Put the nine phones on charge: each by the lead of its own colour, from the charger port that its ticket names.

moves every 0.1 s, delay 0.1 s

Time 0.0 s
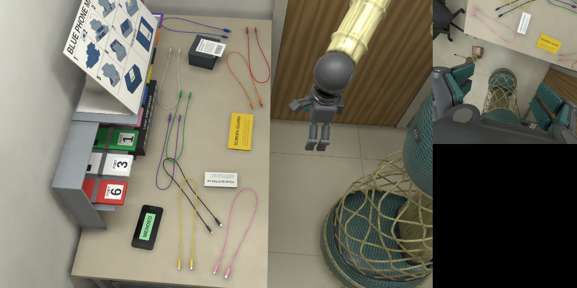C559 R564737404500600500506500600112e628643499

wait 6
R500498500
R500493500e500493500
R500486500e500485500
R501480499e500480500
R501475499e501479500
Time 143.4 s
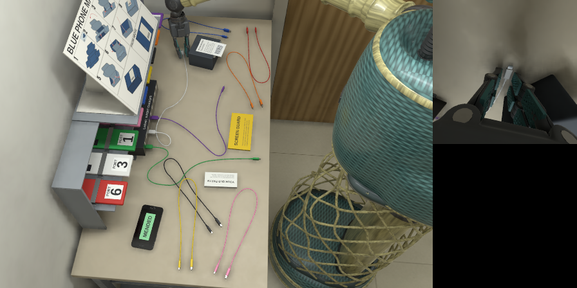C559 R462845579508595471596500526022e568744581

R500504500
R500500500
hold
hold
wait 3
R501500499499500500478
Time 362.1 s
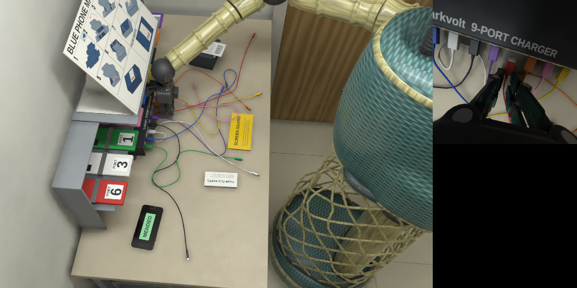C559 R450841497497600500508500600015e550739552

hold
hold
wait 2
R500500499
hold
R500500499500499499500
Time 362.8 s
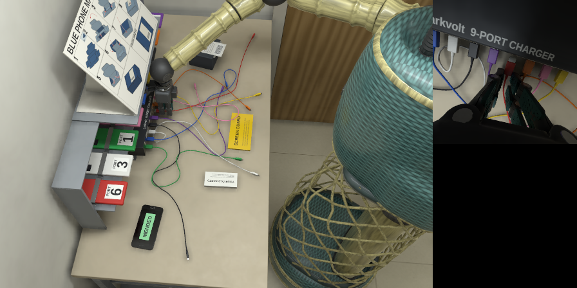C559 R449841497496600500508500600015e549739551

hold
R500500500500500500500
hold
R500499500
R498499500
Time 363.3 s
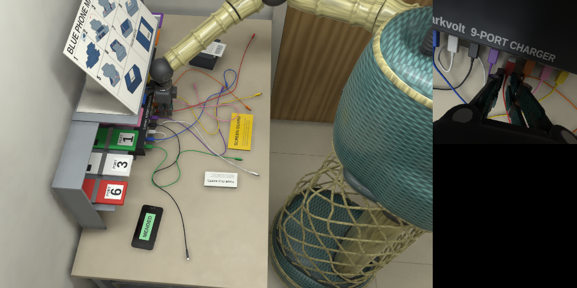C559 R449841497497600500508500600015e549739551

R495500500
R494500500
R495500500
R495500500501500502500
R495500500501500503500
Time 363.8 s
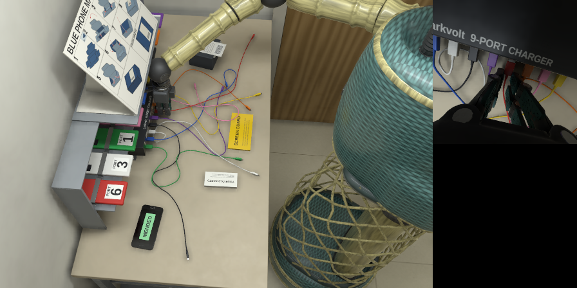C559 R447841497497600500508500600015e548739549

R495500501500500504500
R495499501500500505500
R495499501500500505500
R494498500500500505500
hold
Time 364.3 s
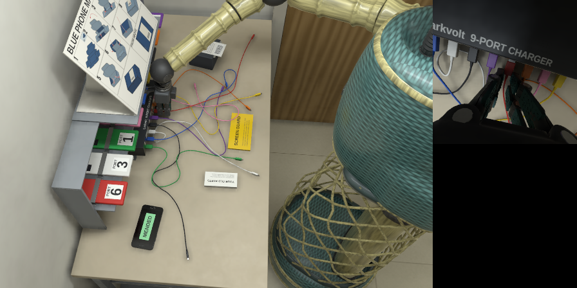C559 R447841497492600500507500600015e549739551

R493497500
hold
hold
hold
R494497500
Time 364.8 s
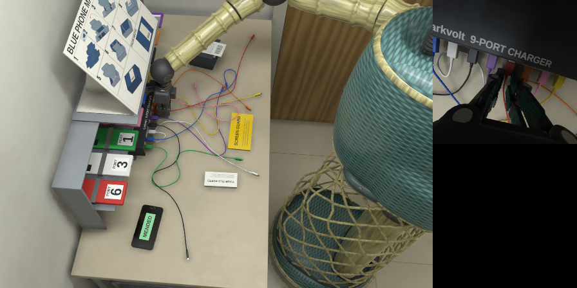C559 R446841497492600501507500600015e549739551

R494497500
R494497500
R494497500
hold
hold
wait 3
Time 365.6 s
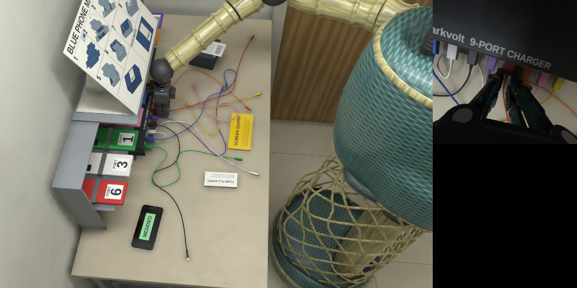C559 R446841497491600501507500600015e549739551

R495497500
R494497500
hold
R493497500
R493497500501500503500
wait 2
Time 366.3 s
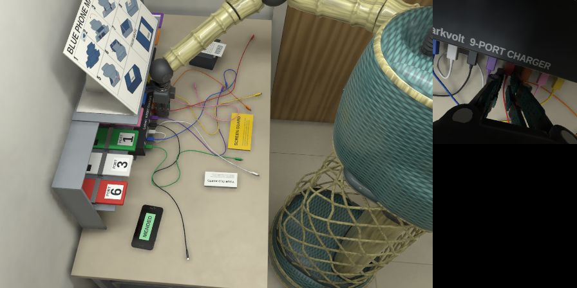C559 R446841497492600501508500600015e548739550

R500500500500500502500
R501499500500500503500
hold
R501498500
hold
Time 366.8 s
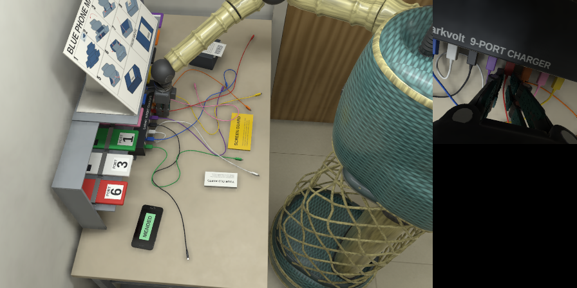C559 R446841497490599501508500600015e549738551

R501498500500500501500
hold
hold
hold
R501499500500500500500
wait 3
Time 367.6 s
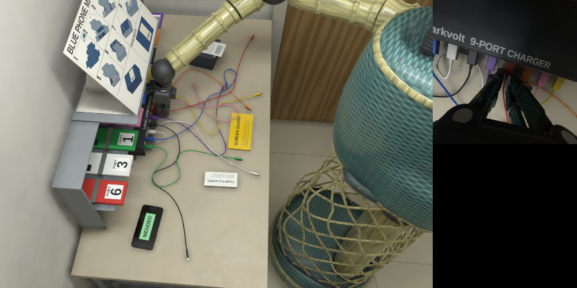C559 R446841497489599501507500600015e549738552

R500500500
hold
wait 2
R500499500500500500510
R500499500500500500508
hold
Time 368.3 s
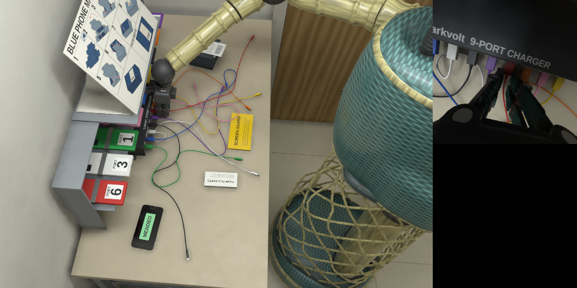C559 R446841497489599501507500600023e549738551

hold
R501500500
R502499500
R504497500
R507495499
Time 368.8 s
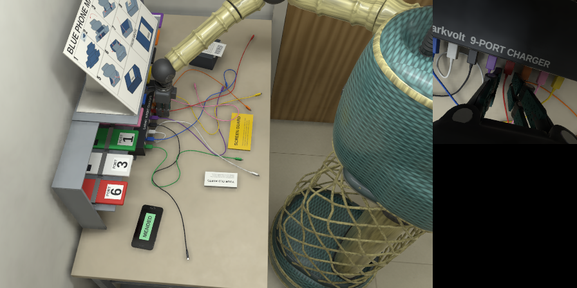C559 R446841497489599501507500600023e549738552

R513494498
R521491498
R527487498e514488520
R530486498500500500500e514488520
R529489498e515488519
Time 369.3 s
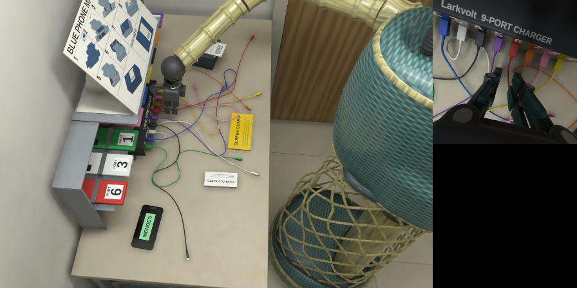C559 R457836496489599501507500600023e553732558

R522491498e509491512
R514494498
hold
R501499500
hold
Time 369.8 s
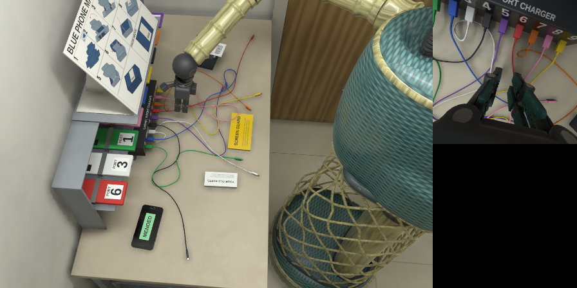C559 R465833496489599501507500600023e558728565

hold
B500500502
B500500513
B500500530
R499500497 B500500543
B500500544
